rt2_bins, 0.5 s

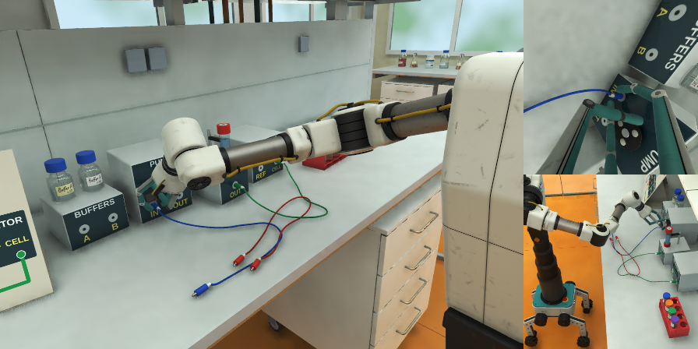R 752 101 46, 64 1 -77, 77 2 64, 49, tips 0 54 154, 17 10 199, -17 10 199. Camera -66 409 476, 72 -58 -38, -64 -77 -4

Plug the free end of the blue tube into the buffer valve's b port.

0 90 127 159 129 128 173 183 128 128 128 128 128 128 128 128 128
